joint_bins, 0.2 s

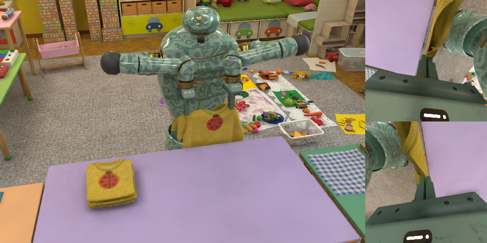R joints 136 40 -102 135 135 -96 31, 392 -131 921, 8 1 -100, 100 0 8, 2. L joints 135 27 -99 129 134 -94 37, 395 72 923, 9 -1 -100, -100 -1 -9, 3. Torso joints 168. Base. Camera 1579 -427 1683, -81 19 -55, 23 97 -1

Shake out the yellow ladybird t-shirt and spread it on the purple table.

128 128 128 128 128 128 128 0 128 128 128 128 128 128 128 0 128 139 128 128
